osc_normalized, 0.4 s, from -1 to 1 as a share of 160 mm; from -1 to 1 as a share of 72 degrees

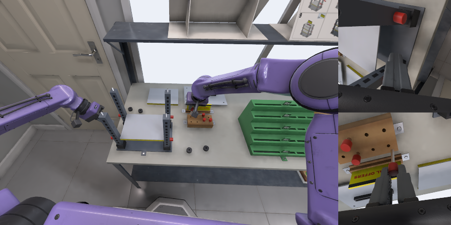R 598 -68 114, 33 8 -94, -4 100 6, 14. L 454 323 117, 3 -57 -82, -5 82 -57, 0. Base. Head 6 52. Camera 125 9 650, 62 6 -78, 10 -99 0

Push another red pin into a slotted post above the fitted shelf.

[-0.061, 0.045, 0.058, 0.194, 0.064, -0.053, 1.00, 0.000, 0.000, 0.000, 0.000, 0.000, 0.000, 1.00, 0.000, 0.000, 0.000, 0.000, 0.000]
